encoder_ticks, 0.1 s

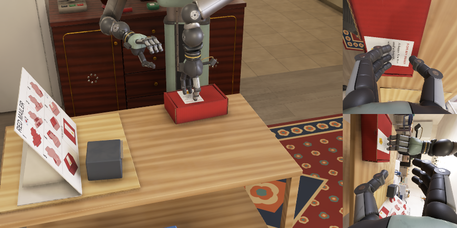R joints -22 25 3 136 -43 -15 29, 453 -95 188, 68 69 -23, 9 23 97, 54, tips 0 -36 145, 23 36 146, 0 36 147, -23 35 147. L joints 97 13 -114 79 -69 11 -1, 579 70 99, 0 0 -100, 92 39 -1, 39, tips 0 30 145, 23 -27 147, 0 -27 147, -23 -27 147. Torso joints 731. Base. Camera 2144 166 934, -85 -10 -51, -10 99 -2
1799,2330,2086,3597,1564,1874,2375,54,0,-36,145,23,36,146,0,36,147,-23,35,147,3157,2198,747,2950,1266,2179,2041,39,0,30,145,23,-27,147,0,-27,147,-23,-27,147,731,0,0,2048

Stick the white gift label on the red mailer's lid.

1801,2330,2087,3597,1564,1873,2376,70,0,-45,145,23,43,146,0,43,147,-23,43,147,3150,2196,747,2955,1269,2171,2042,40,0,30,145,23,-27,147,0,-28,147,-23,-28,147,731,0,0,2048
